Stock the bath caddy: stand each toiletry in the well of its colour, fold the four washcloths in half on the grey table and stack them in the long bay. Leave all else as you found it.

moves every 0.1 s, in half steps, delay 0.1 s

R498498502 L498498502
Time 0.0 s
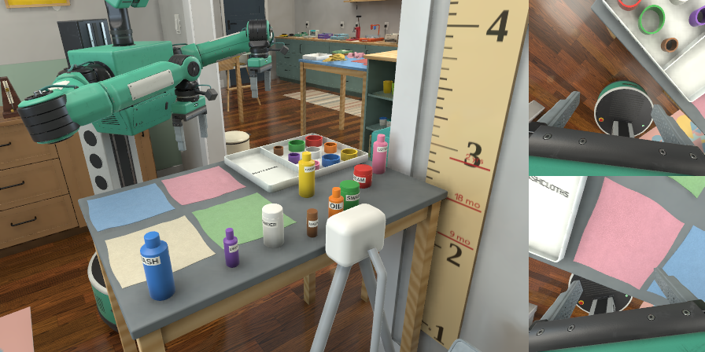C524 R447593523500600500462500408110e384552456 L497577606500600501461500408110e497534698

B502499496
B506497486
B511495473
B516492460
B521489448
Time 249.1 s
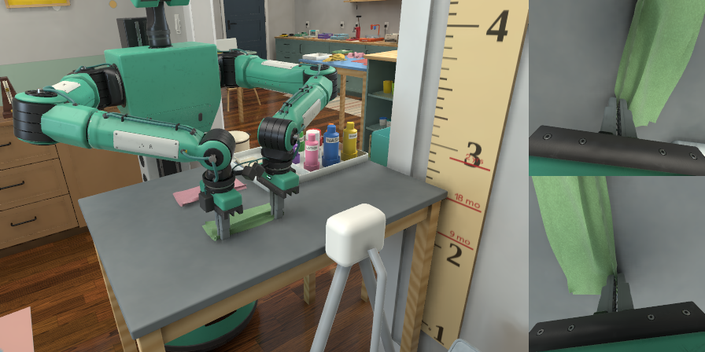C524 R476622440497600505557506418003e386549446 L506623461496600506443493582003e543558544

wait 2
R498494502 L500494502
R498488502e508492502 L500486502
R500484502 L500482502
R500480502 L499480504
R499472504 L499472504498500500500
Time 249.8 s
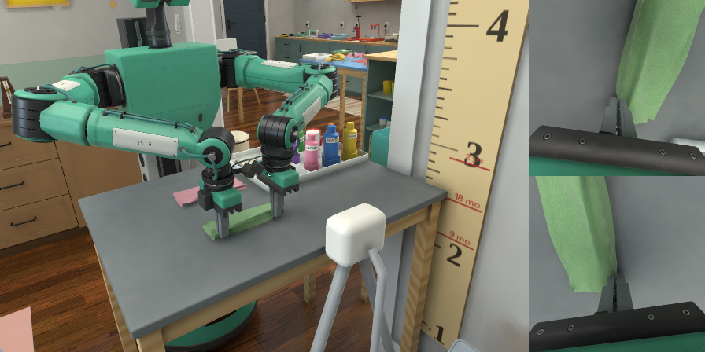C524 R475620440497600506557506418002e386547446 L506621461496600506443493582003e543556544

R497466505498500500500e502496500 L497464505e500478500
R496458507e498482502 L496458507498500498500
R494454507498500500500e498476502 L496454507498500498500
R494450507496502497500e496474501 L494452509496500497500
R494454509e491478502 L494456509
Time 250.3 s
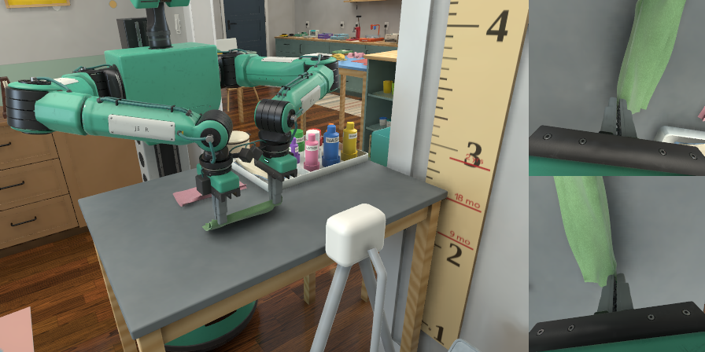C524 R475611441497600504557505418002e384542447 L505612462497600504443495582003e544550546

R496452507498500498500 L496454507498500500500
R496454507498500500500 L496452509498500500500
R496454509496500499500 L496452509496500497500
R496452511 L496452509
R494450519498504498500 L497450514498504498500
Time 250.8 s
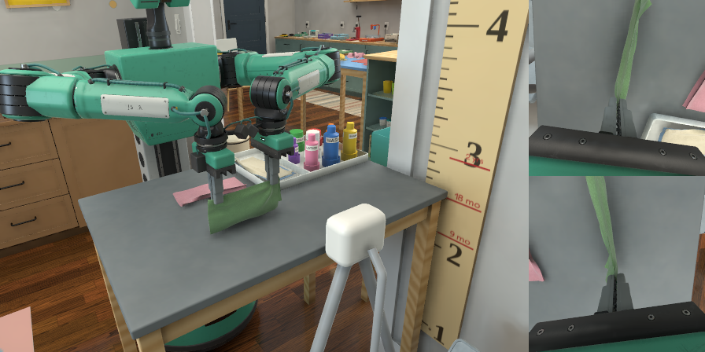C524 R474599442499600502557502418002e381536447 L504600464499600502443498582003e545545548

R494452529498510498500 L502452521498508498500
R496462548498518500500e499472506 L508464530498518500500
R501478566498524502500e507472507 L515478538498526500500
R503488574498528500500 L520488541500528500500
R503496574500530500500 L520496541500528500500
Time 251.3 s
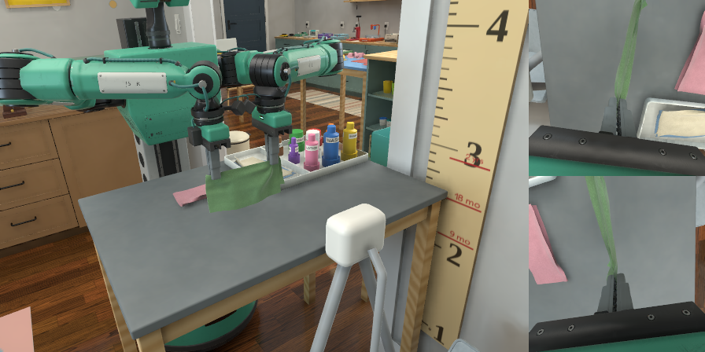C524 R473589454500600499544499410002e380528449 L506590471500600500456500590003e550540555

R503496574502530500500 L517498538500530500500
R505498576502530500500 L517498538500530500500
R507498577500530500500 L516498540500530500500
R507498577500530500500e530480512 L514498540500530500500e518500530
R509496577500530500500 L512498539500530500500
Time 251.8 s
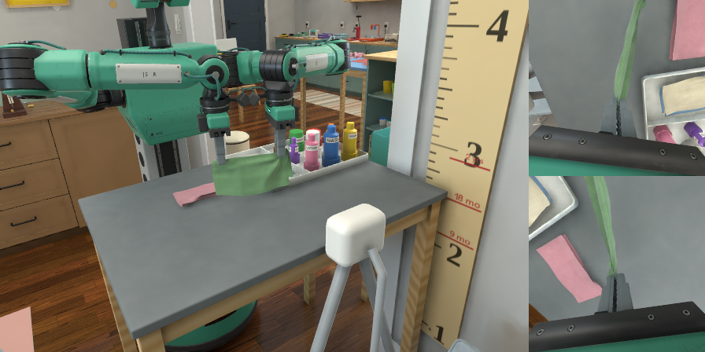C524 R474589472500600500520500402002e384526450 L511590480500600500480500598003e555541562

R509496575500530500500 L513496537500530500500
R509498575502530500500 L511498537502530500500
R511498576502530500500 L509498537502530500500
R511498576500530500500 L509498538500530498500
R513496576500528500500e546478524 L509498538500530498500
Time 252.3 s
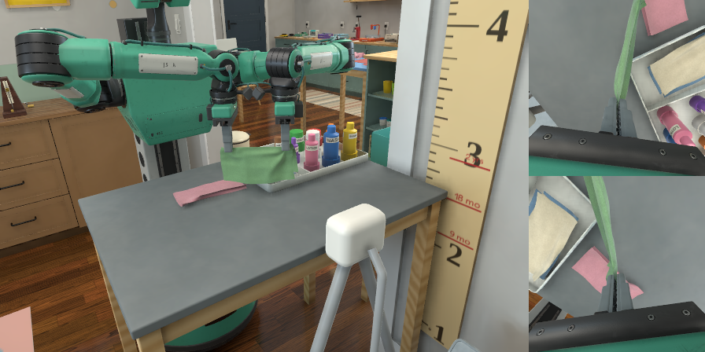C524 R477588492500600500492500400002e393520454 L514589490499600500508500600003e560542571

R513496576500530500500e548476526 L507498538500530500500
R515498577500530500500e549480528 L505498538500530500500
R515498575500530500500e551484531 L505496538500530500500
R518498573500530500500e551484533 L502496539500530500500
R518496573502530500500e550482535 L500496539500530500500
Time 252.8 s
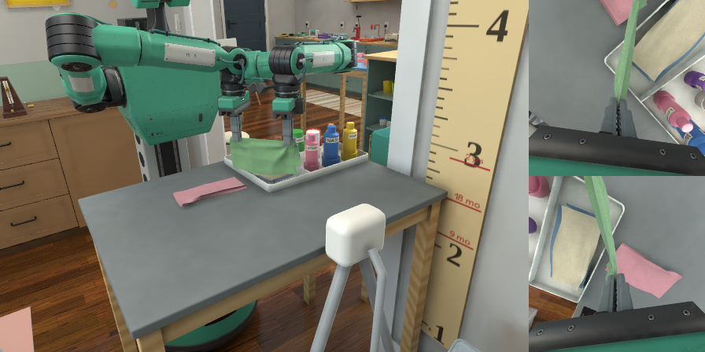C524 R481588513500600499464499407002e406514462 L516589500500600500536500593003e564543579

R518498573502530500500 L500498539500530500500
R520496573500530498500 L498498538500530500500
R520496573500530498500 L498498540500530500500
R520498571500530500500 L498498542500530500500
R523498570500530500500 L496498542500530500500e506498530
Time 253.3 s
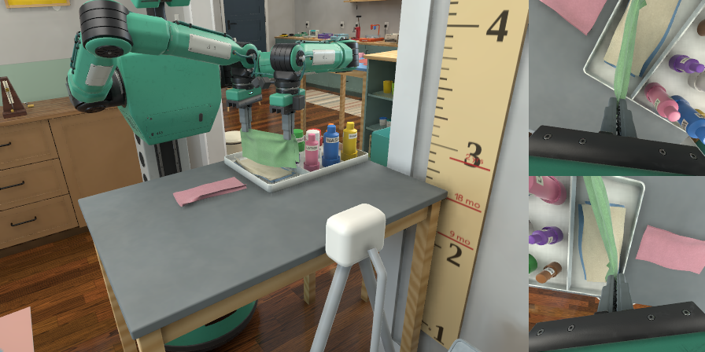C524 R487588532500600500440500420002e420509473 L517589510500600500560500580003e567544588

R523498570500528500500 L496496542500530500500
R523498568500528498500 L496496542500528500500
R524502562500526498500e542488553 L498502540500526498500
R526506554500522500500 L503508537500522498500
R523514539500514500500 L509514528500514500500
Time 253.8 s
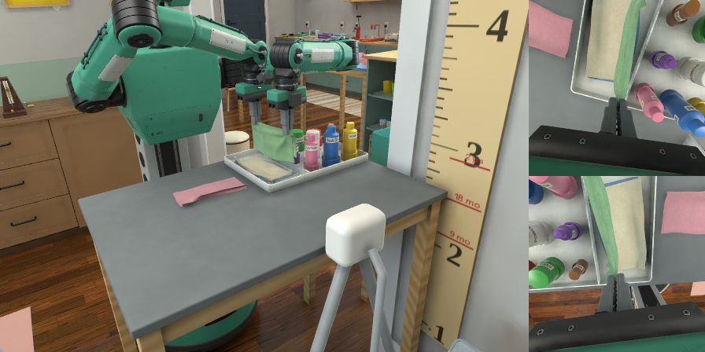C524 R494588550499600500421499439002e432505487 L517589522500600500579500561003e569544598

R520520524 L514520519
R516520513 L514518513
R511516508 L511514508
L505506505
R500500502
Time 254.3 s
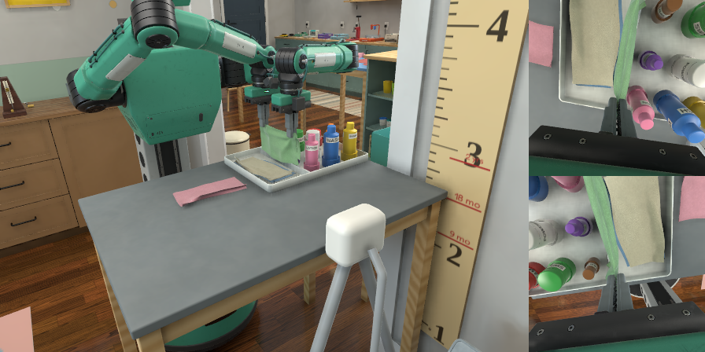C524 R500593557499600500417499444002e440508494 L520594527500600500583501556003e570548605

L498498502
hold
hold
hold
R496498499 L496498499
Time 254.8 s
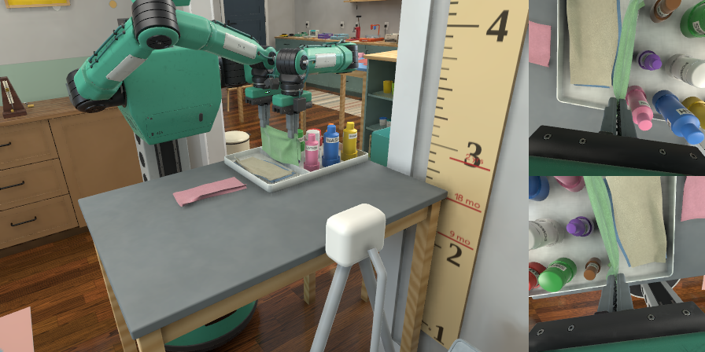C524 R500593557499600500417499444002e440508494 L521594527500600500583500556003e570548605

R494498499
L496498499
hold
hold
hold
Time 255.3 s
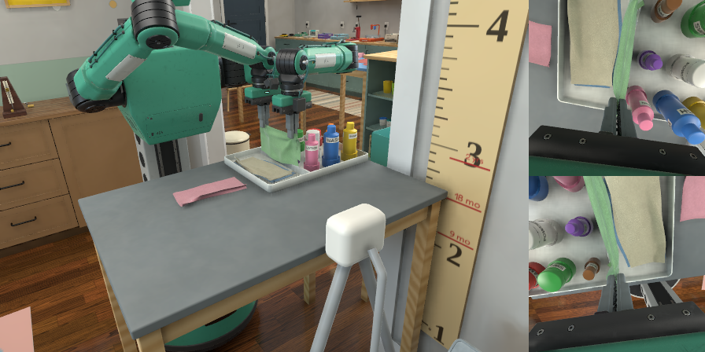C524 R499593557499600500417499444002e439508493 L520594527500600500583500556003e570548605

hold
hold
hold
hold
hold
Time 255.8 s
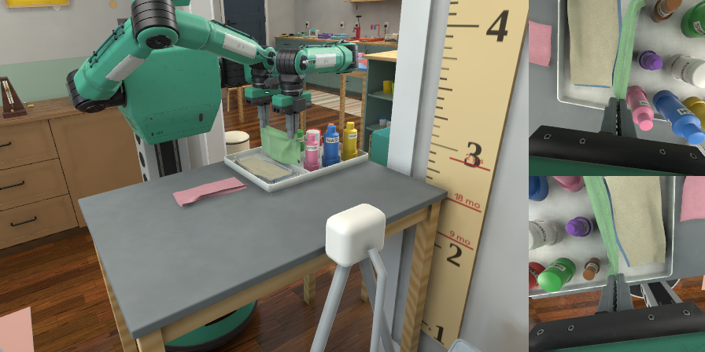C524 R499593557499600500417499444002e439508493 L520594527500600500583500556003e570548605

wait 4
R496506501 L496506499
R496516499 L494516499
R493520496500500498500 L492520498
R489518496 L489518496502500498500
R481514492503500496500 L482512490503500495500
R476508487503500495500 L477508485503500495500
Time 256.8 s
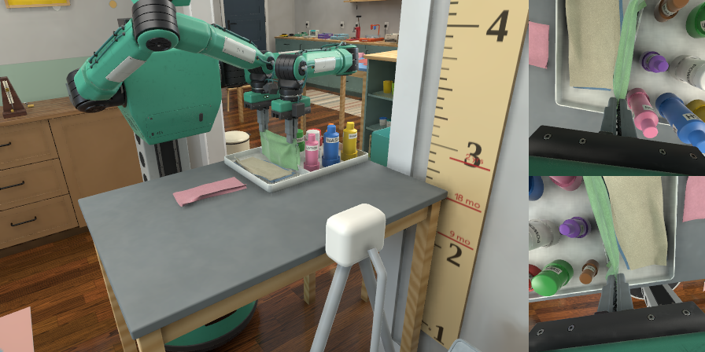C524 R499597556500600500417500444002e439509492 L519598526500600500583500556003e570549603

R475506485504500493500 L475504485503500495500
R475506485504500493500 L475504485504500493500
R474506487505500495500e477496475 L474506487504500493500
R474506487505500495500 L474508487505500495500
R474508487503500495500 L474510487505500495500
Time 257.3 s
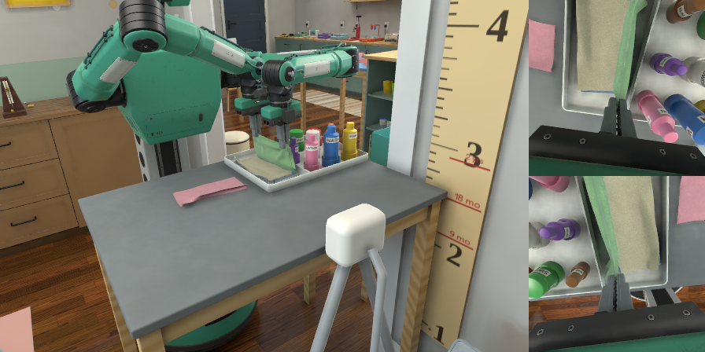C524 R493600552506600504417507444002e434508486 L513600522506600504583493556003e568549592

R475510485503500495500 L477510485504500493500
R476512487506500493500 L477510485504500493500e486492458
R476512487506500493500 L476512487503500495500e487496463
R476514487503500495500 L476512487503500495500
R478516489503500495500 L478514487504500493500
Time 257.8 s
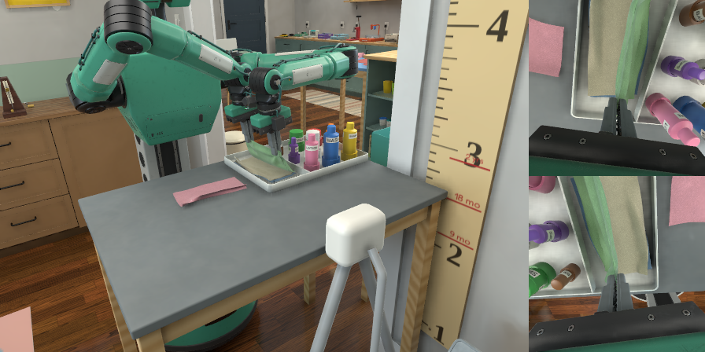C524 R487603549511599508418514444002e427509479 L507604518511599508582486556003e565548581

R480518490506500493500 L480518490506500493500
R480518488506500493500 L480520490506500493500
R482520490504500493500 L482520490504500493500
R483520492504500493500 L484520491504500493500
R487520493504500493500 L487520493504500493500
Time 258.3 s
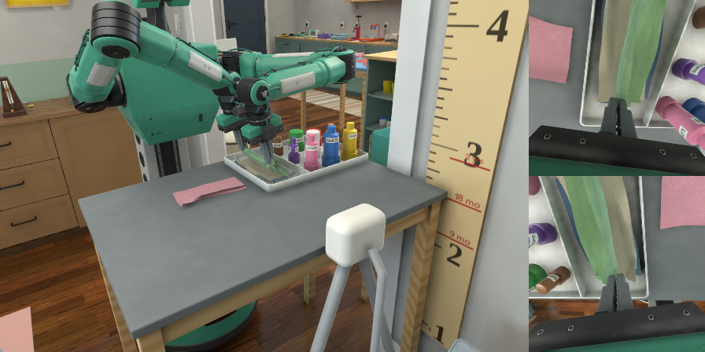C524 R482608545517598512419521445002e423510474 L503609515517598512581479555003e561550571

R487522493505500495500 L487520493503500495500
R489522494505502495500e492510488 L489522496503500495500
R491520496504500493500 L491522496506500493500
R490518498503500495500 L493520496506500493500
R490516498503500495500 L493516496
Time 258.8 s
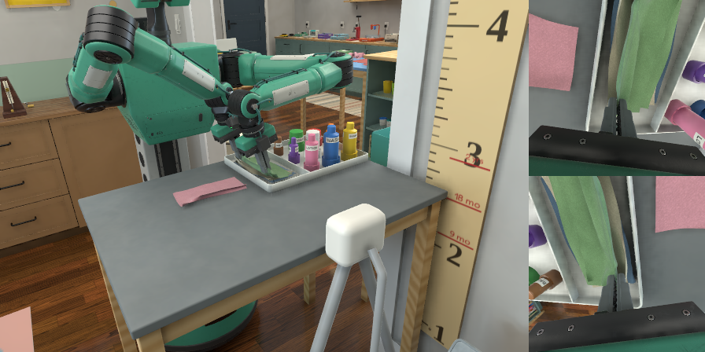C524 R479614543523596515420528446002e421513471 L500615513523596516579472554003e558552564

R494510499 L494508499500500498500
hold
L500498502
hold
hold
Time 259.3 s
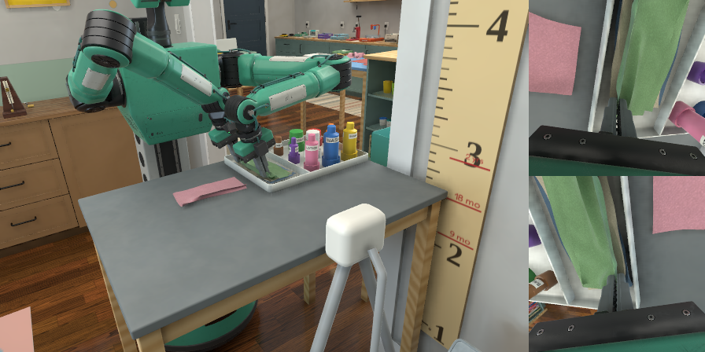C524 R478617543525595517421530447002e420514470 L499617513525595517579470554003e556553562

hold
hold
R500500500
hold
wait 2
R500496502500500500509 L500496502500500498509
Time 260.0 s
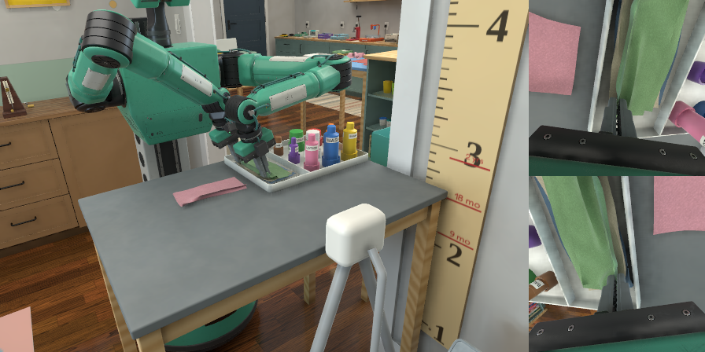C524 R479617543525595517421530447002e420514470 L499618513525595517579470554003e557553562

R501494504500500500516 L502494502500500498515
R501494504 L501494504
R502494502 L501494504
R500494502 L500494502
L498494500
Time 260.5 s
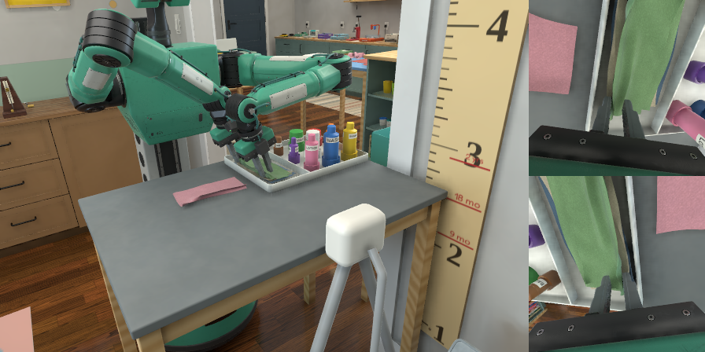C524 R480615544525595517421530447018e420514470 L500616513526595517579469554018e557553563

R498496502
hold
R498498500
hold
L498496502
R496492501500500502500 L496490499500500502500
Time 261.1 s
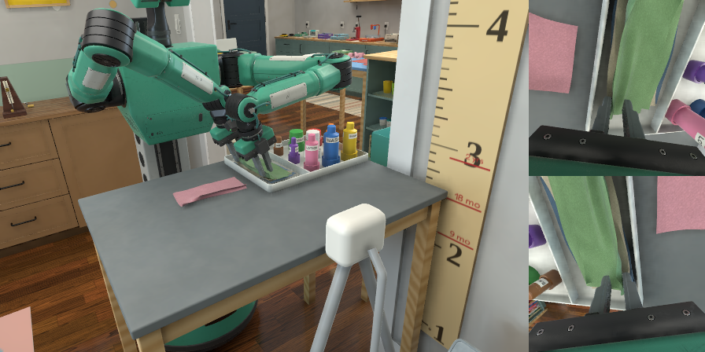C524 R480615543525595517421530447018e420514470 L500616513526595517579469554018e557552563

R494482499497500504500 L494482499497500504500
R493476496497500504500 L492476498497500505500
R492474498497500505500 L492472498497500505500
R491472496497500505500 L493472496495500505500
R493474496495500505500 L493474496495500505500
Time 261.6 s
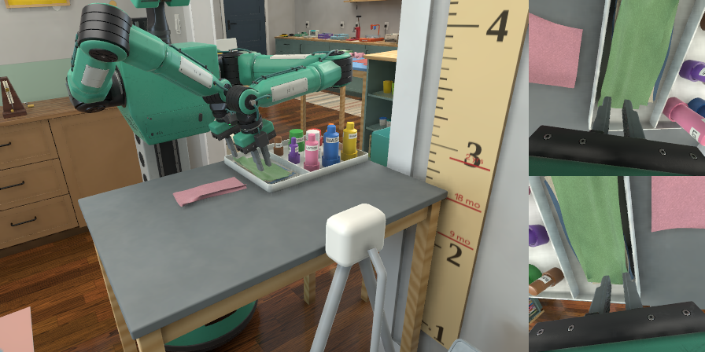C524 R478610543521597515420526446018e419511470 L499611513522596515580473554018e557551564

R492478498497500505500 L493476496497500505500
R494482499497500504500e495488505 L493480496497500504500
R496488499
hold
hold
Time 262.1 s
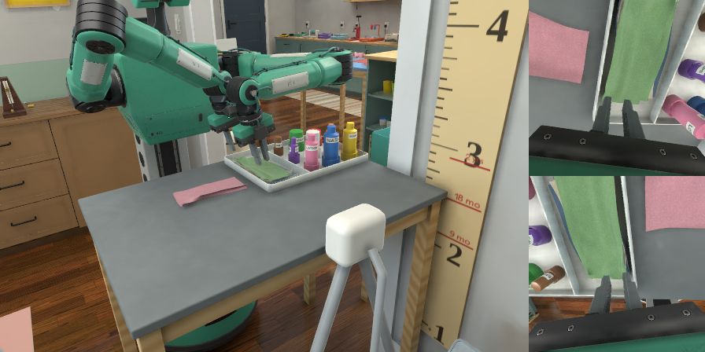C524 R477606542519597512419522445018e417507472 L498607512519597512581478555018e558549565

R498500500
hold
R493498496500496500500 L498498500500496500500e500494500
R488498489500490502500 L498498498500492502500
R481500482498486502500 L497496493498486502500
R478500475498480500500 L498496491498480500503
R471500470498474500500 L496498491498474500500
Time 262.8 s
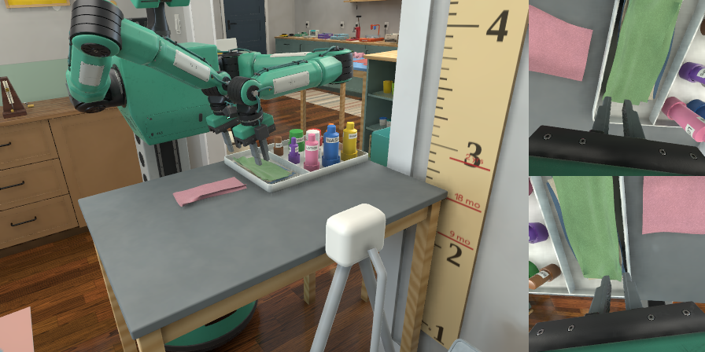C524 R475606540517598513423521440018e414508469 L498607511517598513577479560018e558548565

R469500463496472501503 L496498489496472501500
R469500461496470501500 L494496489496470501500
R469500461496470501500e455514470 L494496491496470501500
R468500459496470501500e453514472 L494498491498470500500
R470500457496470501500e454516474 L494498491498468500503
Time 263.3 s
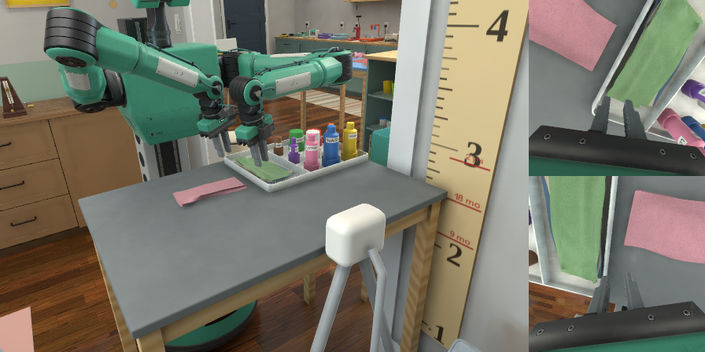C524 R468606530513598514441519422021e403512461 L497606508513598514559481578021e557549564

R472500458498468502500e454518474 L491498492496468501500
R474500458498468502503 L491498492496470501500
R474500456496470501500 L491498494496470501500
R476500456496470501500 L489498494496470501500
R476498456496470501500 L487498493498470502500
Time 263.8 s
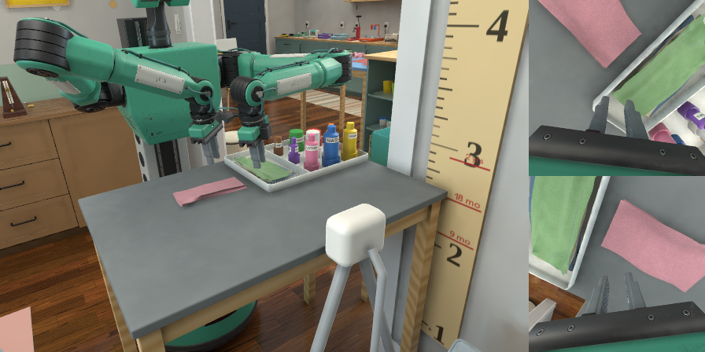C524 R461606518508599514466516407024e391516455 L495606505508599514535484592024e557550563

R478498457496470501500 L487498493498468502503
R479498455496468499500 L485498495496468499500
R481498455496468501503 L485498495496470499500e495496493
R481498455496470501500 L483498494496470501500e497496495
R482498456496470501500e469508494 L483498494496470501500
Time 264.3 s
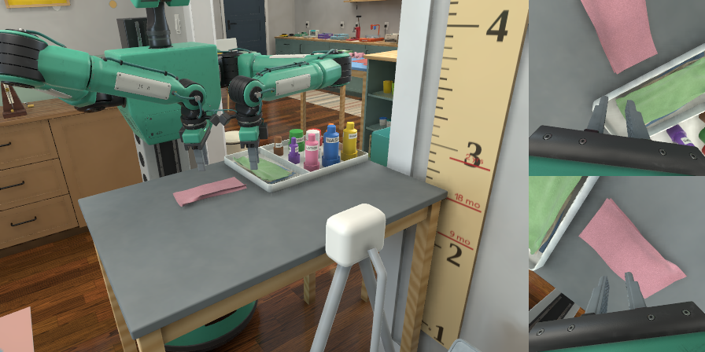C524 R455606504503599512497512401027e378521451 L491606503503599512504487599027e556550562

R484498456496470501500e471508494 L482500496498470502500
R484498456496470501500e475508495 L480500496498470502503
R486500456496470501500e476510495 L479500494496468501500
R487498454496468501503 L479498494496468501500
R488496457496468501500 L478500496496470501500
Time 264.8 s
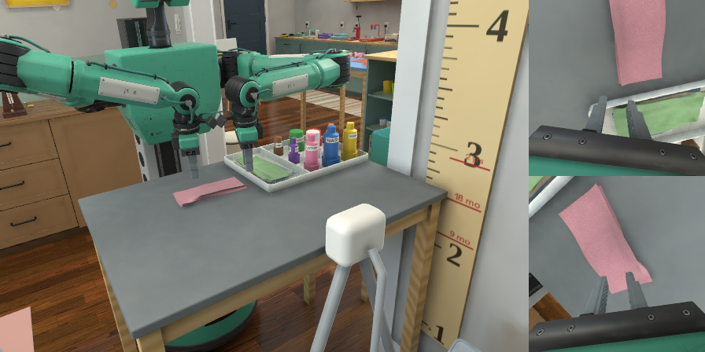C524 R451606493500600510522509403027e372523450 L487606501500600510478490597030e555550560

R490498459496470501500 L476500495496470501500
R491504462498474500500 L476506495498472502500
R493512466498476500500 L479514494498476500503
R496524479498484502500 L487526495498486500500
R499532494e511512496 L494534501498494500500
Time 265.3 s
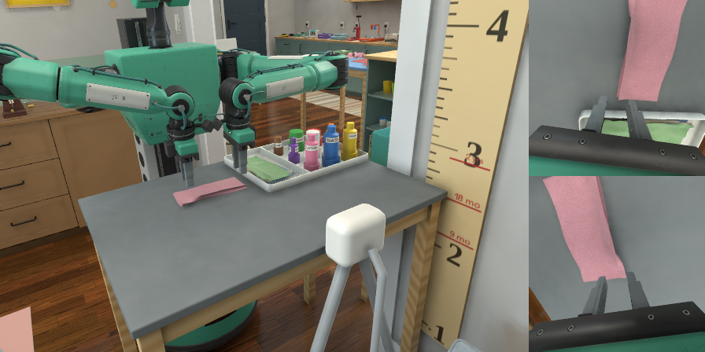C524 R449607482497600507547507412030e366526448 L481608500497600507453493588033e553551557

R500530502498498500500 L499532504
R500524502 L501522504
L500510502
hold
R500498502
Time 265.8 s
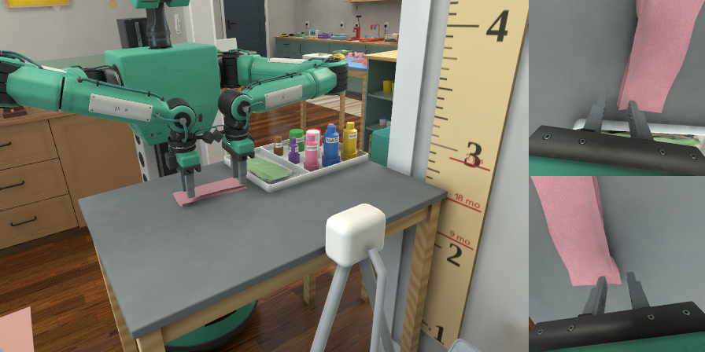C524 R449614481497600506549507413030e368529448 L481615499497600506451493587033e553555557

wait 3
L502500502
hold
R501498504
hold
R500498502
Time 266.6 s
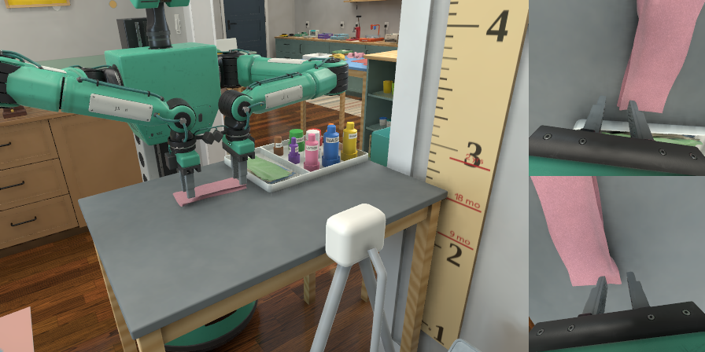C524 R449614481497600506549506413030e368529448 L481615499497600506451494587033e553555557

hold
R500502500 L500502502500498500500
R502508498500496500500 L500508502500496500500
R503514496500494500500 L499512504500494500500
R503516496500492500500 L499514504500492500500
R503514496500494500500 L499514504
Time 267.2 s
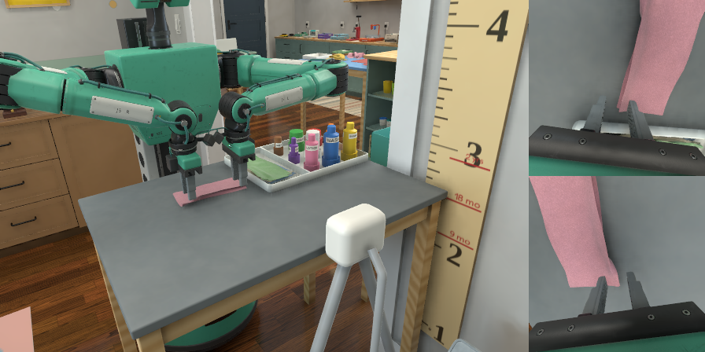C524 R449616480497600506551507414030e368530447 L481617500497600506449493586033e553556557

R502512498 L500512502500498500500
R500510500 L500512502
R500510502 L500510502
R500510502 L500510502
R500508502 L500508502
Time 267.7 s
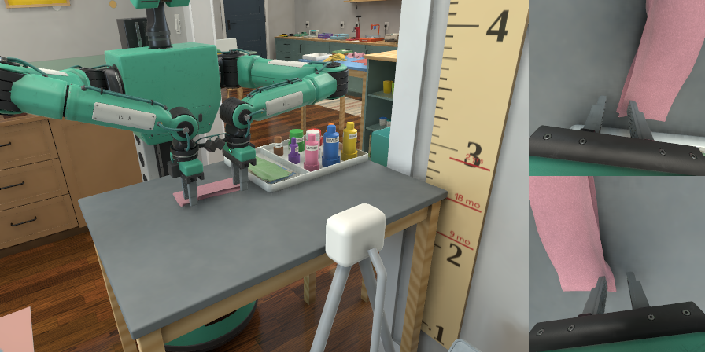C524 R450620479497600506554507416030e370533447 L481621500497600506446493584033e553559557

R500508502 L500508502
R500508502 L500508502e500502500
R497508504 L498508502
R497504505 L497504504
R496500507 L496502507
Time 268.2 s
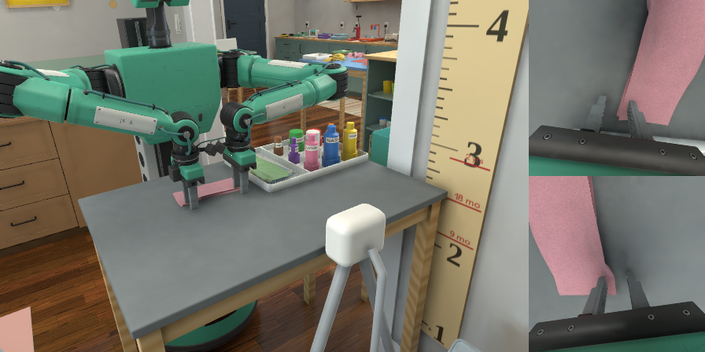C524 R449623480497600506554507416031e370534447 L481623500497600506446493584033e553559557

R494500509 L494500509
R494500509 L494500511
R494500511 L494500511
L496500509
R497500505
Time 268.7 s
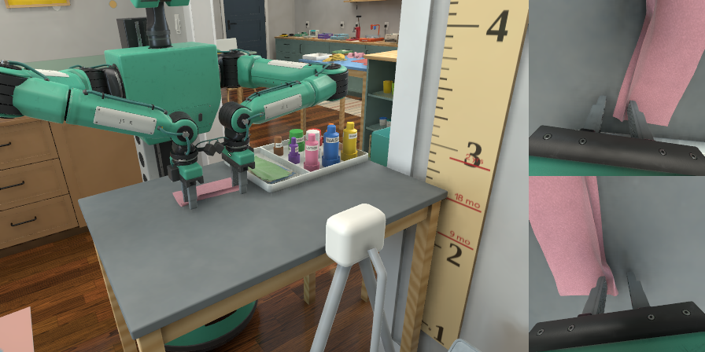C524 R449623481497600505553506416031e370534447 L480623501497600505446494584033e553559557

hold
hold
R497500505500498500497 L497500505500498500495
R496500507 L497500505500498500491
R496500507500500500494 L496500507
R497498505502500500492 L497500505500500502496
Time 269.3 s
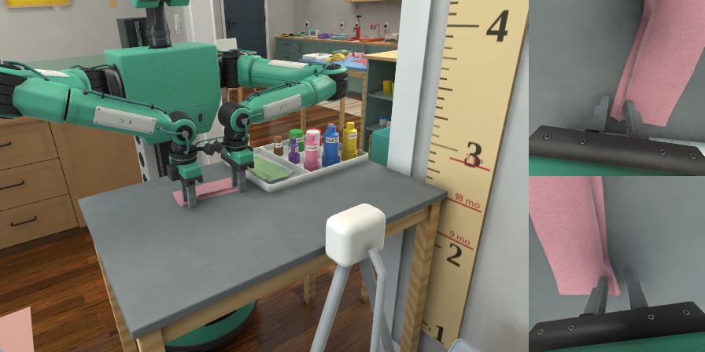C524 R448623482497600505554506416028e370534447 L479623502497600505446494584024e553560557

R497498505 L497500505
R497500505500500500496 L497500505500500500495
R497498505 L497498505
R497498505500500500496 L497500505500500500496
R497498505 L497500505
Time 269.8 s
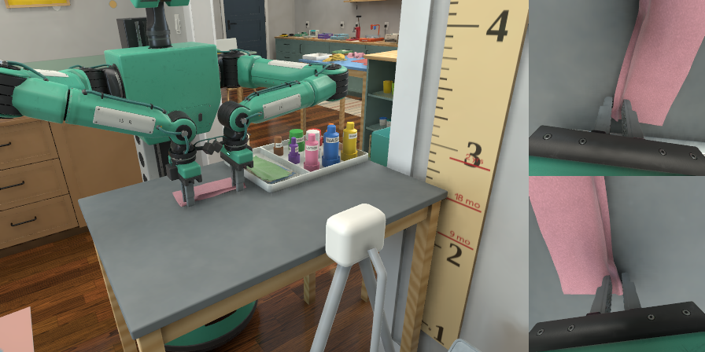C524 R447623483497600506554507416016e369534447 L479623503496600505446493584015e553560558

R497498505500500500494 L496500507500500500494
R496498507500500500494e507494504 L494498509500500500494
R494500509e507494504 L494498509
Re504500501
R497500504 L499500504
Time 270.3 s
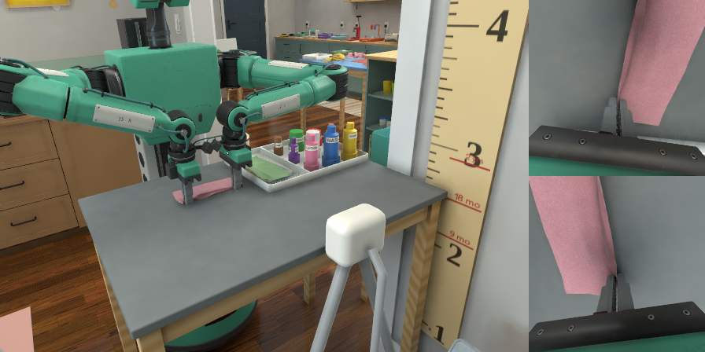C524 R447622484497600506554507416004e369533447 L478623505496600505446493584003e553560558

L500500502
hold
hold
R498494502 L500492502
R500488502 L500486502
R500482502 L500482502
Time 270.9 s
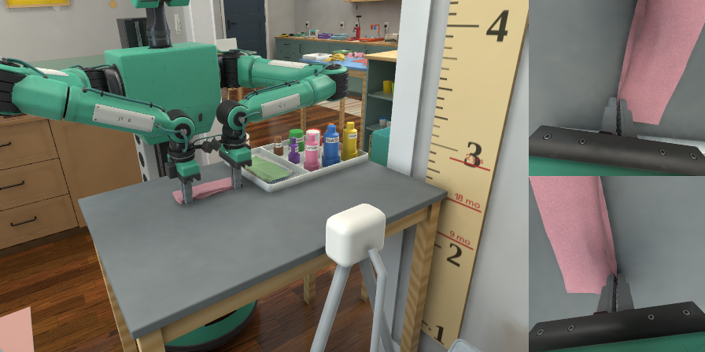C524 R446622484497600506554507416003e369533447 L477622505496600506446493584003e554560558

R500480502498500500495 L500482502
R499474504 L500474502
R499468506 L497466505
R496460507498500500500 L496460507498500498500e502474498
R494456507e497488505 L496458507e500470500
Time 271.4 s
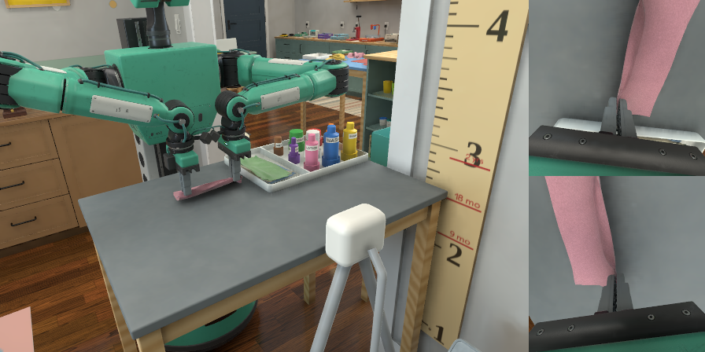C524 R446615485497600505554506416002e368530448 L477616505496600505446493584003e554557558

R494454507496500497500e488476508 L494454507496500499500
R494456507 L494454509
R496454507 L496454509498500498500
R496454507498500500500 L494454507498500498500
R494454507496500499500 L494456507496500497500
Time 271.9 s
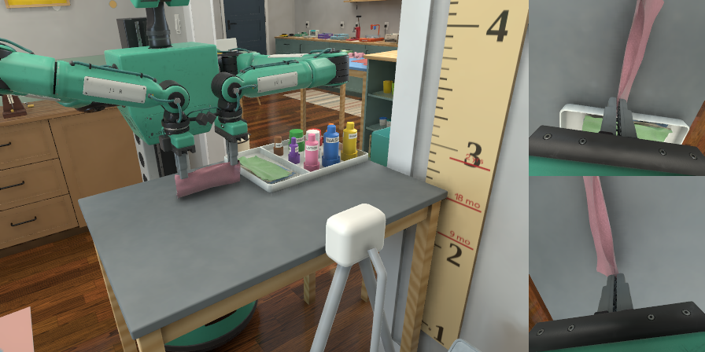C524 R445603487499600503554503416002e364523449 L476604507498600503446497584003e554549558

R496454509496502497500 L496454509
R499452514496504497500e494472511 L500450510498504500500
R500452520498508500500e502468513 L506452511498510498500
R508460532498516500500 L518462512496516497500
R516474540498524500500 L530476514498522500500
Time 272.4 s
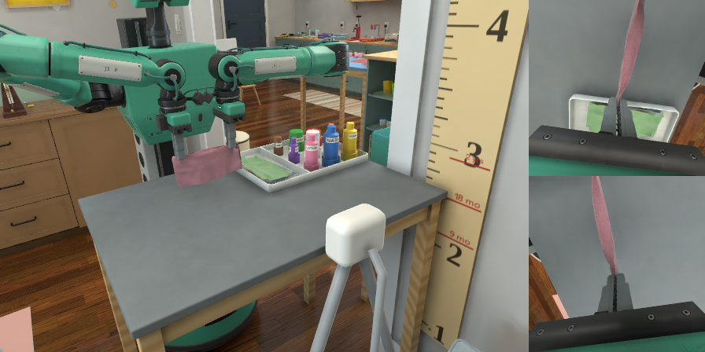C524 R445591490500600500550500413002e362516452 L477592509500600500450500587003e554542559

R521488545500528500500 L536488513500528500500
R523496546500528500500 L538494512500530500500
R523498546500528500500 L537498510500530500500e518504532
R525498546500530500500 L535498509500530500500
R525498546500530500500e551476519 L533498509500528500500
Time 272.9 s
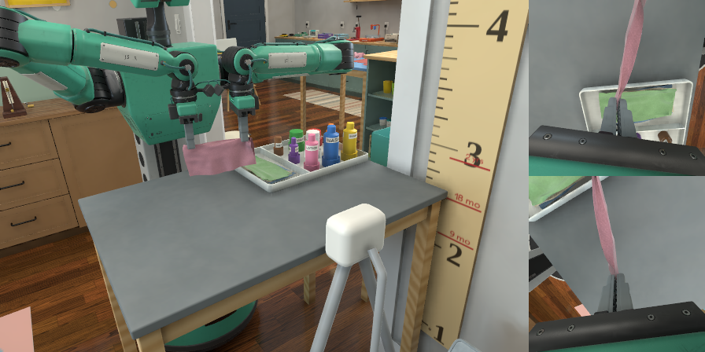C524 R451589503500600499524499403002e376509456 L487589512500600500477500597003e560542570

R525498546500530500500e551476521 L533498511500528500500
R527496546500530500500e551480521 L533498511500530498500
R527496546500530500500e553482521 L531498508500530498500
R529498547500528498500e552482523 L529498508500528500500
R529498547500528498500e552482525 L529498508498528500500
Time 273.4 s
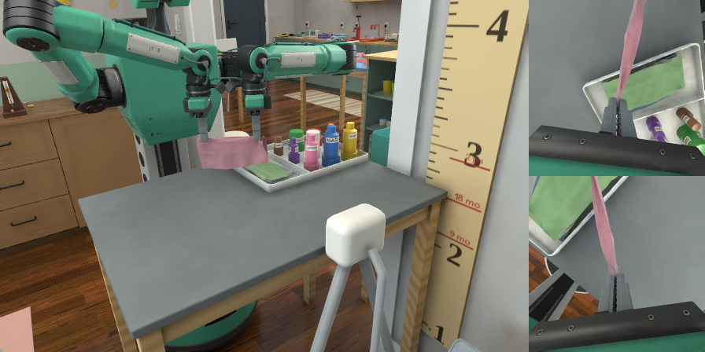C524 R458588514500600499499499400002e387503461 L495589514500600501501499600003e563544576

R532498545500530500500e552484527 L527498509498530500500
R532498545502530500500e551484531 L525496509500530500500
R532498545500528500500 L525496509500528500500
R534498546500528500500 L525498509500528498500
R536498546500530498500 L522498511500530498500
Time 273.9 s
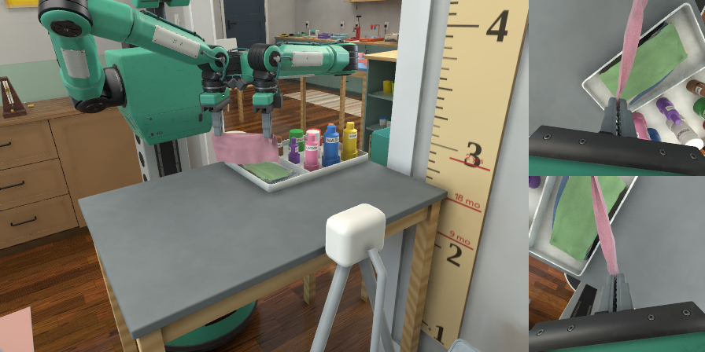C524 R467588526499600499472499404002e401497470 L503589516499600500528500596003e566546583

R534498544500530498500 L521498508500530500500
R536496544500530500500 L518498510500530500500
R538496544500528500500e547488542 L520498510500528500500
R538498542500528498500 L518496510498528500500
R538498542500530498500 L518496512498530500500
